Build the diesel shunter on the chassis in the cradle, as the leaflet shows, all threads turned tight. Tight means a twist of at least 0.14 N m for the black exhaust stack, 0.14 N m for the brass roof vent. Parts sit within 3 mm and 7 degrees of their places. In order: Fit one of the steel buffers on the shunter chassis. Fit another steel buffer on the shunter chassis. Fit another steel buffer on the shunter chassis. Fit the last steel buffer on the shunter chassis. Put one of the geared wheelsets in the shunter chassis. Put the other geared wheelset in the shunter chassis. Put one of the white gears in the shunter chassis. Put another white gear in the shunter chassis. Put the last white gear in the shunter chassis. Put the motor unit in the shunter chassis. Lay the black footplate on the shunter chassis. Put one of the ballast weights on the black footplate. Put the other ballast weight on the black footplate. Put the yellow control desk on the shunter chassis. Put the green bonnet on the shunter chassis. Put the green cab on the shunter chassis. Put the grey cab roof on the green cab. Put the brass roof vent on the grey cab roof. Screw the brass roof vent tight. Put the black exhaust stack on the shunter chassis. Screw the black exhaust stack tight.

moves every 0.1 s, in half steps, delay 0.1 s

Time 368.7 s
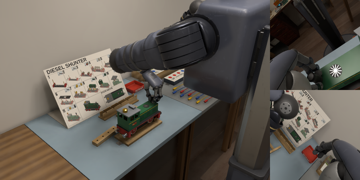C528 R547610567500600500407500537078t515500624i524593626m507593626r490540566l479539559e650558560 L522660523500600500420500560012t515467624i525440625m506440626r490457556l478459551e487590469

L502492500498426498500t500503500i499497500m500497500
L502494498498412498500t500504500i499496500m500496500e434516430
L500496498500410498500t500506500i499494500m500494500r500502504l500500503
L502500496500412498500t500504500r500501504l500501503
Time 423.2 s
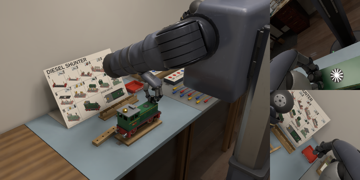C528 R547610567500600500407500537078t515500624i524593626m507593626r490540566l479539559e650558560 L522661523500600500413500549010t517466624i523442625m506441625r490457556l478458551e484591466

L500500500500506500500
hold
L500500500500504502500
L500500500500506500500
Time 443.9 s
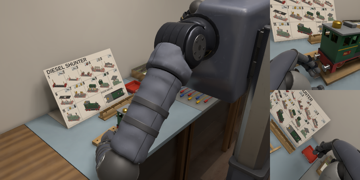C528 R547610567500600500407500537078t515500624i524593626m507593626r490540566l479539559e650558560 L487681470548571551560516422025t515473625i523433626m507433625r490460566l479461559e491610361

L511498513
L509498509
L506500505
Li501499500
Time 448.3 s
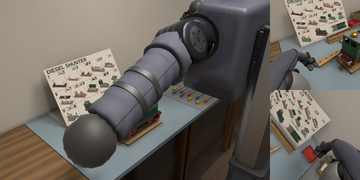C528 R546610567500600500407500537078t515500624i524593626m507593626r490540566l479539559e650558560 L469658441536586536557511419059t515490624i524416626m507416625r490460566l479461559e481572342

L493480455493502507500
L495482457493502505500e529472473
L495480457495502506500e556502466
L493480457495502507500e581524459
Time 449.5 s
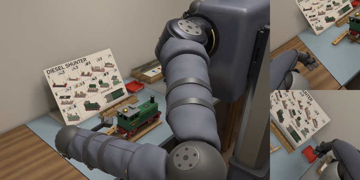C528 R547610567500600500407500537078t515500624i524593626m507593626r490540566l479539559e650558560 L462641400517597516552505415060t515491624i524416626m507416625r490460566l479461559e529581329

L482462411486504513500e558548521
L482462409486504513500e543552527
L484462412488504515500e529552529
L485464418488504513500e513552530
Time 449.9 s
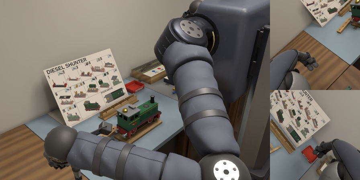C528 R546610567500600500407500537078t515500624i524593626m507593626r490540566l479539559e650558560 L458633379507600506550502413060t515491624i524416626m507416625r490460566l479461559e540592335

L486470430489504511500e497550528
L488476448493504509500e489538523
L490484469495504506500e490524515
L493492487e491510507
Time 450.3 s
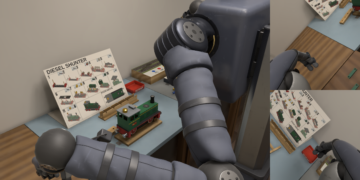C528 R546610567500600500407500537078t515500624i524593626m507593626r490540566l479539559e650558560 L456627367500600500548500412060t515491624i524416626m507416625r490460566l479461559e540600340

hold
hold
hold
hold
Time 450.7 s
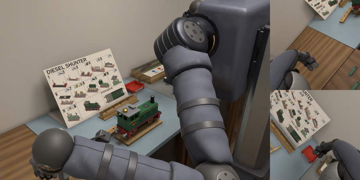C528 R547610567500600500407500537078t515500624i524593626m507593626r490540566l479539559e650558560 L456627366500600500547500412060t515491624i524416626m507416625r490460566l479461559e539600340

hold
L500500500
hold
hold
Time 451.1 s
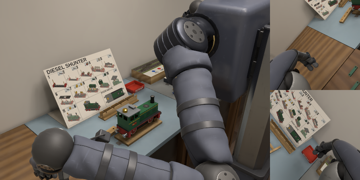C528 R547610567500600500407500537078t515500624i524593626m507593626r490540566l479539559e650558560 L456627366500600500547500412060t515491624i524416626m507416625r490460566l479461559e539600340

hold
hold
hold
hold
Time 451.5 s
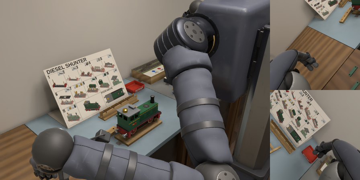C528 R547610567500600500407500537078t515500624i524593626m507593626r490540566l479539559e650558560 L456627366500600500547500412060t515491624i524416626m507416625r490460566l479461559e539600340

done
